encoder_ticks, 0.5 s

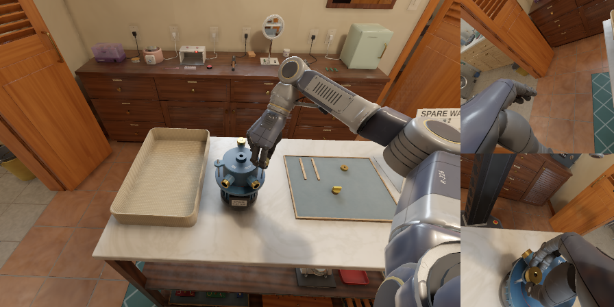R joints 38 87 -82 60 121 -104 -99, 485 -188 208, 0 0 -100, -61 79 0, 20, tips 14 28 124, 24 63 125, 6 62 125, -10 42 56, -22 41 51. L joints 95 86 -58 113 76 -91 33, 378 441 308, 0 0 -100, -94 -35 0, 96, tips 15 12 123, 21 -106 124, 4 -106 125, -13 -107 122, -28 -104 102. Torso joints 633. Base. Head -12 45. Camera 100 -3 643, 70 -15 -70, -21 -98 1
2479,3038,1111,2735,3420,870,919,20,14,28,124,24,63,125,6,62,125,-10,42,56,-22,41,51,3133,3024,1383,3333,2916,1018,2418,96,15,12,123,21,-106,124,4,-106,125,-13,-107,122,-28,-104,102,633,0,0,2048,1913,2561

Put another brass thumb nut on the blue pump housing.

2704,3058,1073,3039,3362,1273,1506,5,16,40,121,23,58,123,6,57,123,-10,42,56,-21,41,51,3130,3033,1391,3327,2924,1013,2417,96,15,12,123,21,-106,124,4,-106,125,-13,-107,122,-28,-104,102,628,0,0,2048,1913,2561
